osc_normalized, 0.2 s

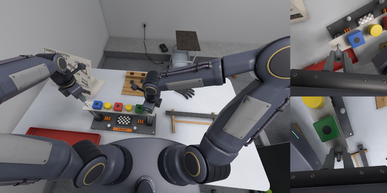R 308 -28 234, 0 0 -100, 93 -38 0, 18. L 342 319 291, 0 0 -100, -61 -79 0, 19. Base. Head 0 58. Camera 41 1 789, 53 0 -85, 0 -100 0

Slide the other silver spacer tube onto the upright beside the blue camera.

[0.000, 0.000, 0.000, 0.000, 0.000, 0.000, 0.85, -0.004, 0.001, -0.029, 0.000, 0.000, 0.000, 0.85, 0.000, 0.000, 0.000, 0.000, 0.000]
